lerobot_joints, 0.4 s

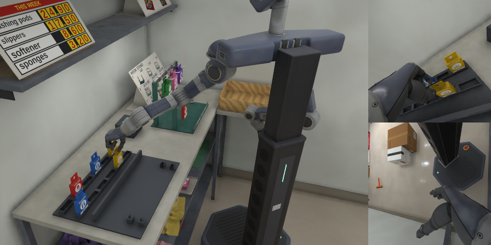R joints -18 -16 -14 90 -15 -109 -73, 147 -228 -22, -10 -90 -43, -49 42 -76, 96, tips 15 -12 123, 21 106 124, 4 106 125, -13 107 122, -28 104 102. L joints 30 47 88 92 -7 -74 -68, 206 659 123, 7 9 -99, -54 -83 -11, 7, tips 15 -31 124, 16 -62 126, 6 -43 74, -10 -40 66, -21 -39 60. Torso joints 672. Base. Camera -966 815 944, 79 -33 -51, -38 -92 1
{"right_j1.pos": -18.1, "right_j2.pos": -15.7, "right_j3.pos": -13.7, "right_j4.pos": 89.6, "right_j5.pos": -15.4, "right_j6.pos": -109.2, "right_j7.pos": -73.2, "right_grip.pos": 100, "right_thumb_x.pos": 14.9, "right_thumb_y.pos": -12.0, "right_thumb_z.pos": 123.1, "right_index_x.pos": 21.1, "right_index_y.pos": 105.7, "right_index_z.pos": 124.2, "right_middle_x.pos": 4.0, "right_middle_y.pos": 106.3, "right_middle_z.pos": 125.3, "right_ring_x.pos": -12.5, "right_ring_y.pos": 106.7, "right_ring_z.pos": 121.6, "right_little_x.pos": -28.1, "right_little_y.pos": 104.4, "right_little_z.pos": 102.2, "left_j1.pos": 29.8, "left_j2.pos": 47.4, "left_j3.pos": 88.4, "left_j4.pos": 92.3, "left_j5.pos": -7.4, "left_j6.pos": -74.5, "left_j7.pos": -68.3, "left_grip.pos": 7, "left_thumb_x.pos": 15.4, "left_thumb_y.pos": -31.0, "left_thumb_z.pos": 124.3, "left_index_x.pos": 15.8, "left_index_y.pos": -62.0, "left_index_z.pos": 125.6, "left_middle_x.pos": 6.4, "left_middle_y.pos": -43.4, "left_middle_z.pos": 73.8, "left_ring_x.pos": -9.6, "left_ring_y.pos": -40.1, "left_ring_z.pos": 65.7, "left_little_x.pos": -21.0, "left_little_y.pos": -39.4, "left_little_z.pos": 59.6, "t1.pos": 671.7, "forward.pos": 0.0, "left.pos": 0.0, "turn_left.pos": 0.0}

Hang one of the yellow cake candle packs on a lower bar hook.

{"right_j1.pos": -18.1, "right_j2.pos": -15.7, "right_j3.pos": -13.7, "right_j4.pos": 89.6, "right_j5.pos": -15.4, "right_j6.pos": -109.2, "right_j7.pos": -73.2, "right_grip.pos": 100, "right_thumb_x.pos": 14.9, "right_thumb_y.pos": -12.0, "right_thumb_z.pos": 123.1, "right_index_x.pos": 21.1, "right_index_y.pos": 105.6, "right_index_z.pos": 124.3, "right_middle_x.pos": 3.9, "right_middle_y.pos": 106.3, "right_middle_z.pos": 125.3, "right_ring_x.pos": -12.6, "right_ring_y.pos": 106.7, "right_ring_z.pos": 121.6, "right_little_x.pos": -28.1, "right_little_y.pos": 104.3, "right_little_z.pos": 102.2, "left_j1.pos": 29.9, "left_j2.pos": 47.2, "left_j3.pos": 88.5, "left_j4.pos": 92.0, "left_j5.pos": -7.1, "left_j6.pos": -74.1, "left_j7.pos": -68.3, "left_grip.pos": 0, "left_thumb_x.pos": 15.4, "left_thumb_y.pos": -35.0, "left_thumb_z.pos": 124.3, "left_index_x.pos": 15.8, "left_index_y.pos": -57.1, "left_index_z.pos": 125.6, "left_middle_x.pos": 6.4, "left_middle_y.pos": -43.4, "left_middle_z.pos": 73.9, "left_ring_x.pos": -9.7, "left_ring_y.pos": -40.0, "left_ring_z.pos": 65.7, "left_little_x.pos": -20.8, "left_little_y.pos": -39.4, "left_little_z.pos": 59.7, "t1.pos": 671.8, "forward.pos": 0.0, "left.pos": 0.0, "turn_left.pos": 0.0}
